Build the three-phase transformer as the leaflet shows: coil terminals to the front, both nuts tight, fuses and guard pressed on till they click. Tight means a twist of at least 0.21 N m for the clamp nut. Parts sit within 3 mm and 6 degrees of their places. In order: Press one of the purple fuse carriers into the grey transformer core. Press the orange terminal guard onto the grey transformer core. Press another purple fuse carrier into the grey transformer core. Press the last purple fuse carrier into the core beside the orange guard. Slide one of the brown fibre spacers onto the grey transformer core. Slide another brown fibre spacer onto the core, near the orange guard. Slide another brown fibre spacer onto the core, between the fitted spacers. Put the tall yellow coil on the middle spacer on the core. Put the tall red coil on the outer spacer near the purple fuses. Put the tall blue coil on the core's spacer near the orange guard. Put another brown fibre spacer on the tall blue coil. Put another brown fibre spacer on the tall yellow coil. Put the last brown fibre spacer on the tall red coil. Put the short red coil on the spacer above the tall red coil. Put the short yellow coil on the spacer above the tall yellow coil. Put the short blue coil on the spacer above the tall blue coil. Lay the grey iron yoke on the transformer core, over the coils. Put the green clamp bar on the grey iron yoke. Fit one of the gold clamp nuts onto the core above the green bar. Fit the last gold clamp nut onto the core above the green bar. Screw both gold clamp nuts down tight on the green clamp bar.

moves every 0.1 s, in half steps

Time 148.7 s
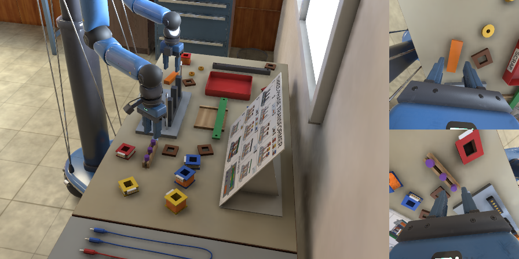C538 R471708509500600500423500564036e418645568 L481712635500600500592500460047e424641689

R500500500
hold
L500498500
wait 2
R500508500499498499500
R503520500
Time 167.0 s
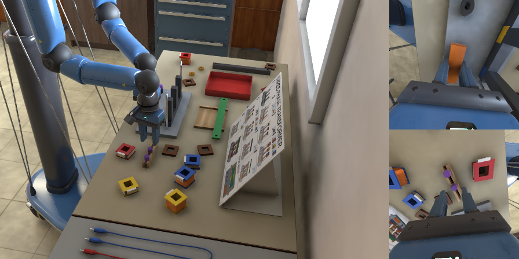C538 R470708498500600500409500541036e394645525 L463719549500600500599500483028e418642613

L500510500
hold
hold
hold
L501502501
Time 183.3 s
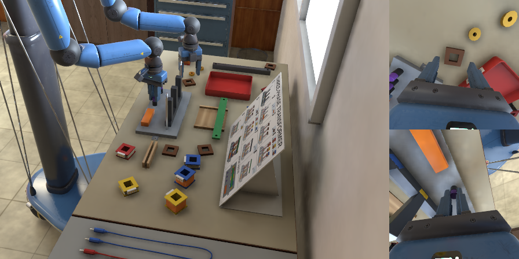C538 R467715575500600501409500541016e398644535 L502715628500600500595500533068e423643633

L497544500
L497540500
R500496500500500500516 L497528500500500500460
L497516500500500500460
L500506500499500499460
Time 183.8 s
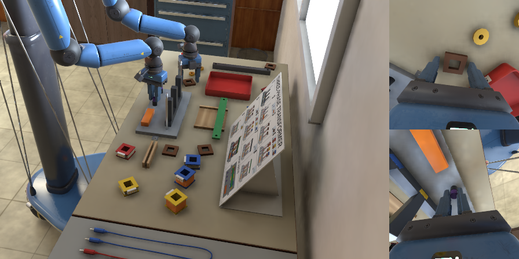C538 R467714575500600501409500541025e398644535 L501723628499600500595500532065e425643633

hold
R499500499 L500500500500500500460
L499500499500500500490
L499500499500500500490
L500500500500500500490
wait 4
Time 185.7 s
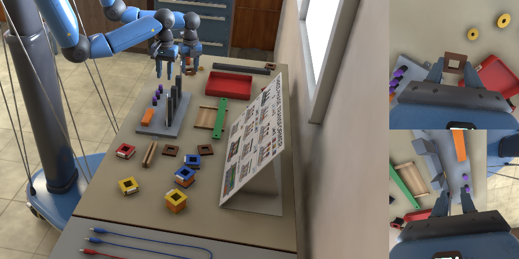C538 R480686571500600500402500520036e409642538 L501709628500600500595500533049e422643633

R585498450500472500500
R581512440499470499500
R570530434499470499500
R557546430499472499500
R544564434500474497500
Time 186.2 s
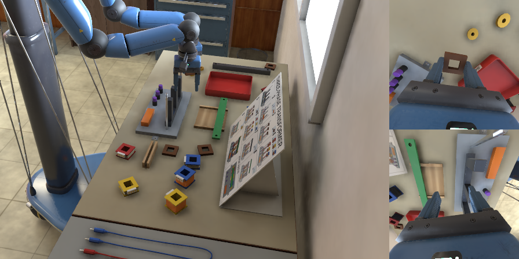C538 R500691555499600500400499493068e423637537 L501709628500600500595500533049e422643633

R530574442500478497500
R517574452499486499500
R510566465499492499500
R504550476
R501534484
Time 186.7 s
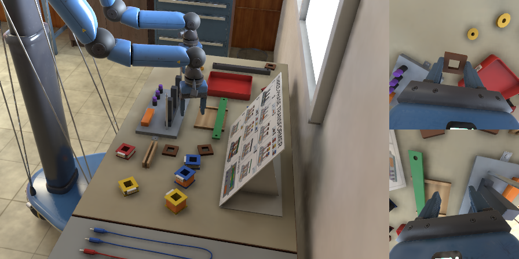C538 R505709543499600500402499480068e428635533 L501709628500600500595500533049e422643633

R500516492
hold
hold
B500499500
B504493500
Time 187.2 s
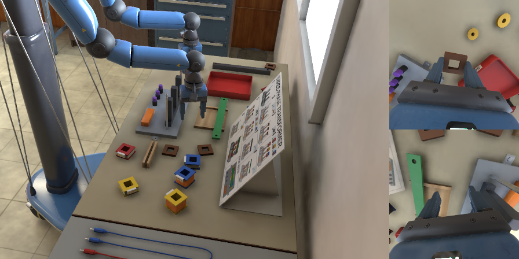C538 R506712542500600499402500481068e428635533 L501709628500600500595500533049e422643633

B512482500
B520470499
B525461499
B527456499
B527456499
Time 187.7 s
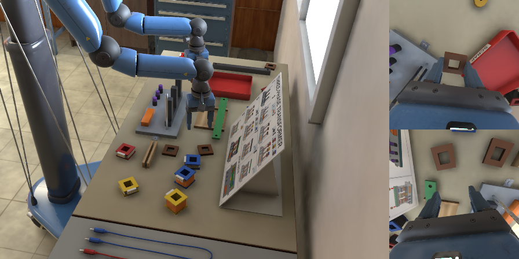C538 R513712523500600499402500481068e436635515 L509709610500600500595500532049e430643615

B524462499
B519471500
B511483500
hold
hold
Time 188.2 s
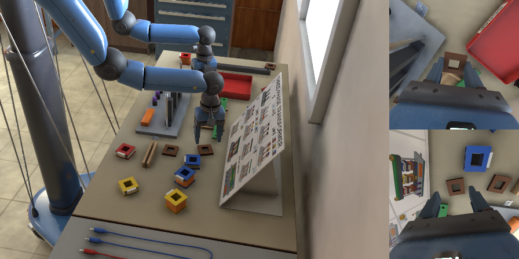C538 R520712508500600500402500481068e442635500 L516709594500600500595500532049e436643600

hold
hold
hold
R501502496
hold
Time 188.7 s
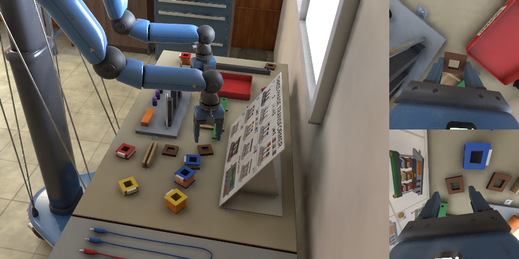C538 R519712509500600499402500481068e442635500 L515709595500600500595500532049e436643600

hold
hold
hold
R494498500 L500486500500502500500
R492500500501502499500 L499470499500504500500
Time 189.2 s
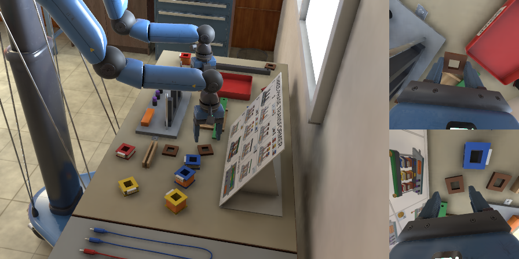C538 R519711509500600499402500481068e441635500 L515708595500600500595500532049e436643600

R493500499 L497450497500512500500
L494436497500518500500
L490428493500524500500
L483432489500528500500
L476450481501526501500
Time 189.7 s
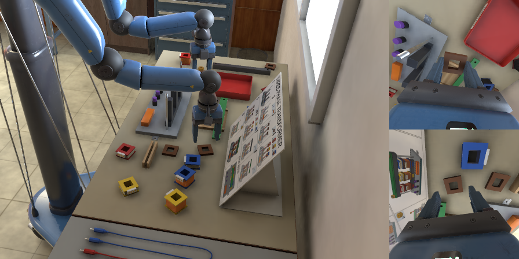C538 R518711509501600500402501482068e440636500 L513691593501600500599499514049e434644600

R500500500 L466470477500524503500
L448486473499526501500
L434496473500526500500
L429504480500524500500
L434506490500520500500
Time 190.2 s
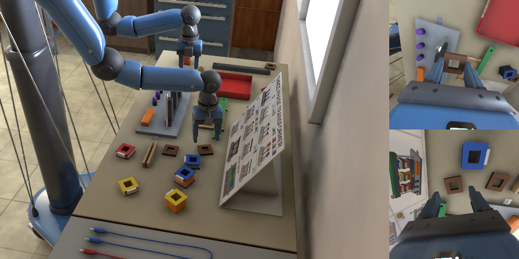C538 R518712509501600500402501482068e440636500 L499688587500600500599500490049e421645601

L448508498499514501500
L465506501499508501500
L484504501
hold
L500500500
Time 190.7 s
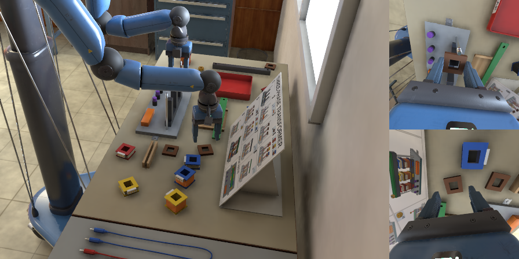C538 R518711509501600500402501482068e440636500 L490689586500600500598500483049e413645602

hold
hold
L499502499501498499500
L500508497
L500516497500498500500
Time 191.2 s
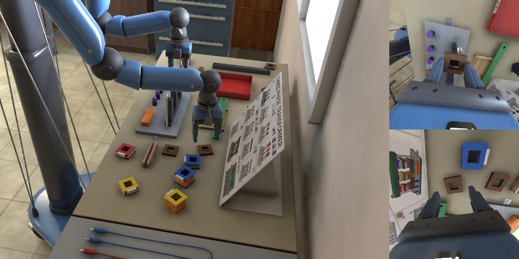C538 R518711509501600500402501482068e440636500 L490690586500600500599500484049e413645602

L500520500
L500514500
hold
hold
hold
hold
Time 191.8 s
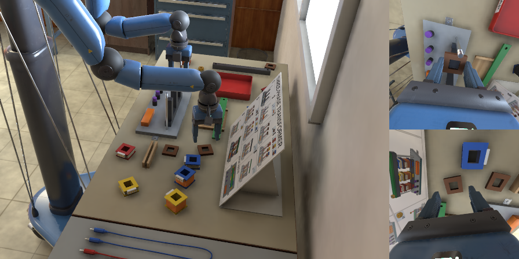C538 R518711509501600500402501482068e440636500 L491693586500600500599500484049e413645602

L500512500
R500502500 L500526500
R500510500 L499542501
R500522500 L500556500
R501538499500498503500 L500564500
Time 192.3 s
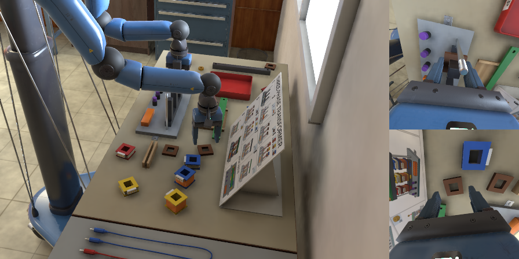C538 R518715509500600500402500482068e441635500 L491704586500600500599500484049e412645602

R501546499 L500562500
R503540500 L500548500
R500528500500500500460 L500532500500500500515
R500514500501500499460 L497514500
R499506499501500499460 L497502500
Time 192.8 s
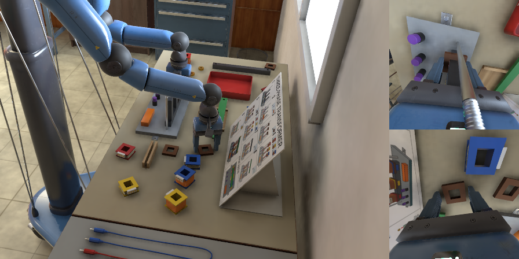C538 R519723509499600501402500481058e446632500 L491713586500600500599500484049e413645602

R497502500500500500460
R500500500499500499460
R500500500500500500490
R500500500500500500490
R500500500500500500490
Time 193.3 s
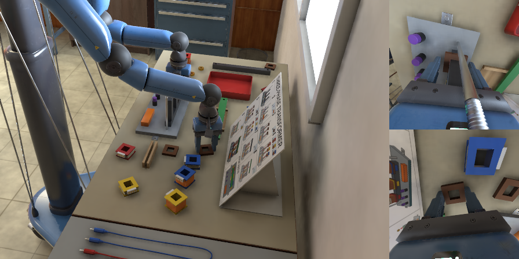C538 R518723509499600500402500481049e446632500 L490713586500600500599500484064e413645602

hold
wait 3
R500486500499500499500 L503486500
R499472501 L503470500
R499454501 L500450500
R497438503 L497434500
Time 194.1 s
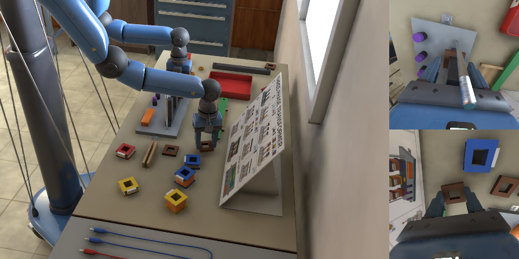C538 R518718509500600500402500481049e442634500 L491707586500600500599500484064e412645602

R494432511500504500500 L500428500
R489434525500508500500 L500430500500500500500
R483438545500512500500 L500444500
R476442564500516503500 L500464500500500500500
R471442573500518503500 L500482500
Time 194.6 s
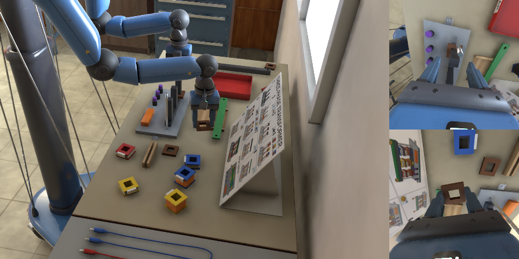C538 R514700518501600500401500490049e436637502 L491691586501600500599499484064e413645602

R466446576500520500500
R453454575500520500500
R440462570501520501500
R428476563501520501500
R422486555501518501500
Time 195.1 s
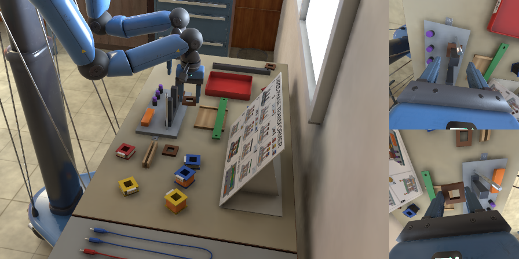C538 R500689538501600499400501509049e427640507 L491690586500600500599500484064e413645602

R423496539501514501500
R435502525501510501500
R452506514
R467504507
R483502503
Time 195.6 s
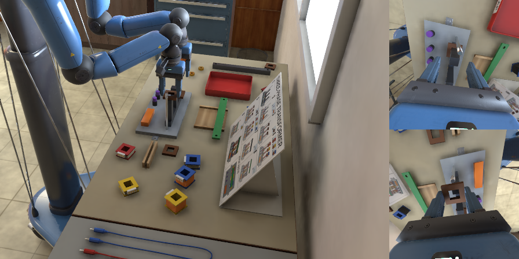C538 R484689544500600500401500516049e416643504 L491690586500600500599500484064e413645602

hold
hold
R501506501
R500512503500502500500
R499518501
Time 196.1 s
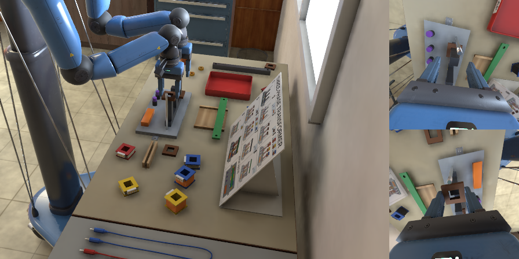C538 R484690544500600500401500517049e416643504 L491690586500600500599500484064e413645602

R499522499
hold
R500504500
hold
hold
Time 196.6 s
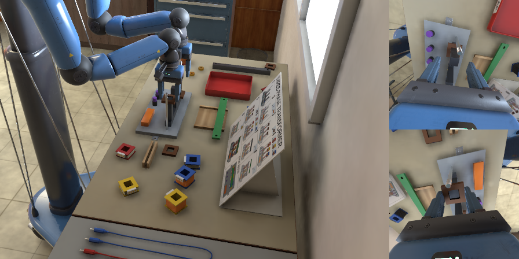C538 R484693544500600500401500517049e415643504 L491690586500600500599500484064e413645602

R500512500
R500526500
R500544500
R500556500
R500562500
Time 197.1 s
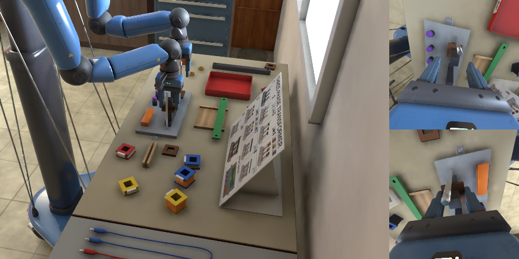C538 R484704544500600500401500517049e415643504 L491690586500600500599500484064e413645602

R500560500
R499548501
R500532500499500499515
R500514500
hold
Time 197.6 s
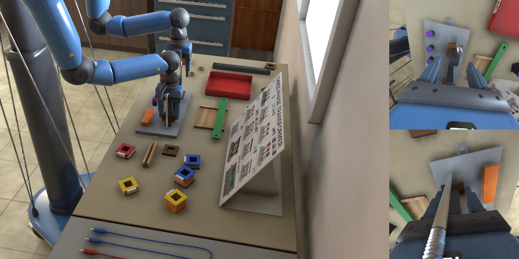C538 R484713544500600499401500517059e416643504 L491690586500600500599500484064e413645602

R500502500
R500498500
R500484500
R500468500
R500448500
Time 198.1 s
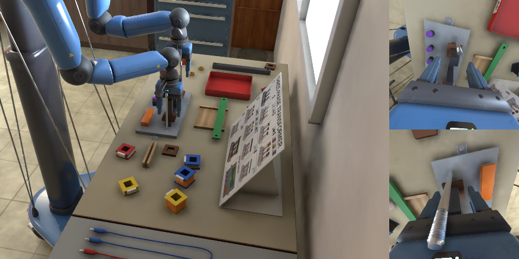C538 R484709544500600499401500517064e415643504 L491690586500600500599500484064e413645602

R500432500
R500430500
R500436500
R501446499
R509458497 L501500499
